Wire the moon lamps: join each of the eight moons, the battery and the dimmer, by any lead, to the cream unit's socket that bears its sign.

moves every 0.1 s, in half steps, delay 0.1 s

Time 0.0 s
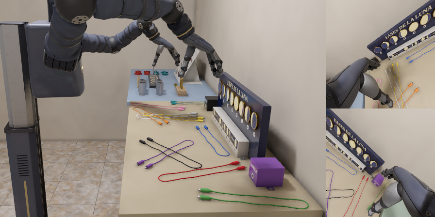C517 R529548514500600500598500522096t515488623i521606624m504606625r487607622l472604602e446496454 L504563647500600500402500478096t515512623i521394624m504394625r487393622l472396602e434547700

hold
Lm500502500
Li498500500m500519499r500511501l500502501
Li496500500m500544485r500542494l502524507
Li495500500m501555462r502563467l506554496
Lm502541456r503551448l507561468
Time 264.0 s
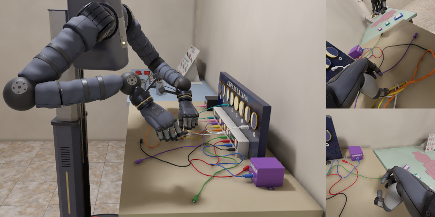C517 R506599494524594524571500429010t517529607i518565607m507543574r490540566l479539559e400558473 L524624575495599487475511596025t515485626i515433625m506456575r490460566l479461560e493570679

Lt500492499
Lt500493500
hold
hold
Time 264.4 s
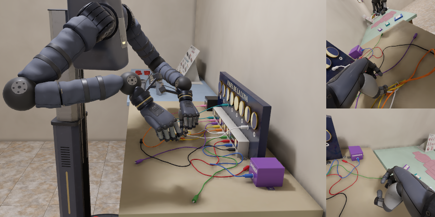C517 R506599494524594524571500429010t517529607i518565607m507543574r490540566l479539559e400558473 L524624575494599486475512596016t515476624i515433625m506456575r490460566l479461560e493570679

hold
hold
L503498509500498500500t500497499i500502499m500500499
L507498516t500492498i501506498m500500498r500500499l500500499
L509502522500496500500t500496499i500502500m500500499r500500501l500499500
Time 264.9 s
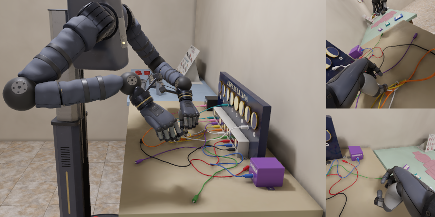C517 R506599494524594524571500429010t517529607i518565607m507543574r490540566l479539559e400558473 L524624576494599486474512596013t516473625i515434625m506456575r490460566l479461560e493569680

L511506523501492499500t500494498i500505499m500500498r500500499l500499498
L507516516501492499500t501491498i501509498m500500497r500500497l501500497
L503522509500494500500t499504501i499497501m500500501r500500501l500500501
L500526506r500500502l500500502
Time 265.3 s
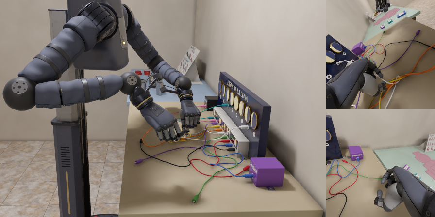C517 R506599495524594524571500429010t517529607i518565607m507543574r490540566l479539559e400558473 L526625580495599486470512595002t516465622i516440624m507456572r490460564l479460558e491569682

L498526507r500500502l500500502
L497524508
L497518508
L498514507
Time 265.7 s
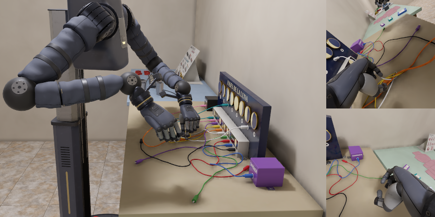C517 R506599494524594524571500429010t517529607i518565607m507543574r490540566l479539559e400558473 L526631582495599486469512594011t515472624i515434625m507456574r490460566l479461559e490570682

L498510504
L499508501
hold
L499506501500500500500t500502501
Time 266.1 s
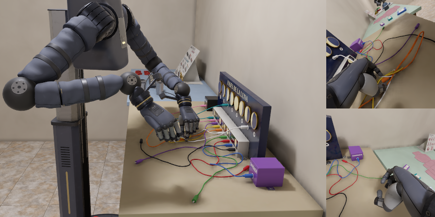C517 R506599494524594524571500429010t517529607i518565607m507543574r490540566l479539559e400558473 L526632583496599486469512594011t515471624i515434626m507456574r490460566l479461559e489570683

Li500501500
hold
hold
hold
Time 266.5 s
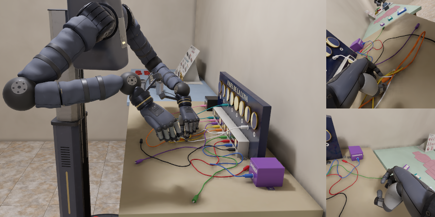C517 R506599494524594524571500429010t517529607i518565607m507543574r490540566l479539559e400558473 L526632583496599486469512594011t515471624i515434626m507456574r490460566l479461559e489570683

Lt500503500
Lt500496500i501506499
Li501506500
L497506500
L496506498t500501500i500505500
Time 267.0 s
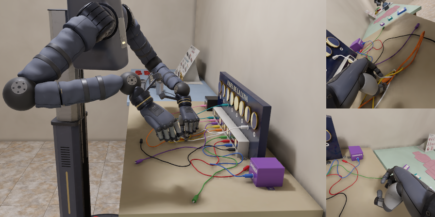C517 R506599495524594524571500429010t517529607i518565607m507543574r490540566l479539559e400558473 L525632583496599486469512594008t515470625i515437626m507456574r490460566l479461559e489570683

Li500507500
Li501508500
Li501509499
Lt501499500i501508499
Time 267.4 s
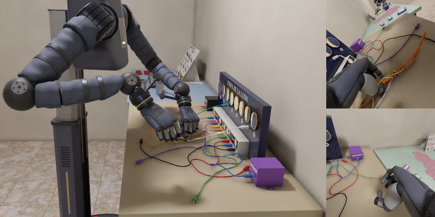C517 R506599494524594524571500429010t517529607i518565607m507543574r490540566l479539559e400558473 L525632582496599486469512594008t514471624i515441627m507456574r490460566l479461559e489570683

Lt501492499i502511497m500500499r500500499
L496506501t502485496i503518493m500500497r500500497l500500498
L496502501t502481495i504521492l501500497
L496500501t501488497i502513495m500500497r500500497
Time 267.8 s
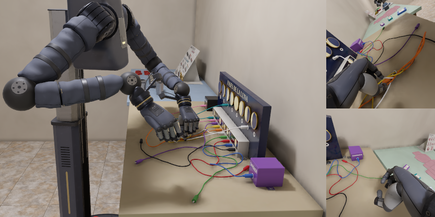C517 R506599494524594524571500429010t517529607i518565607m507543574r490540566l479539559e400558473 L525632582496599486469512594004t514470624i516445626m507456572r490460564l479461558e489570683

L496498501t501492498i501509497m500500497r500500497l501500498
Lr500499498l500499498
hold
hold
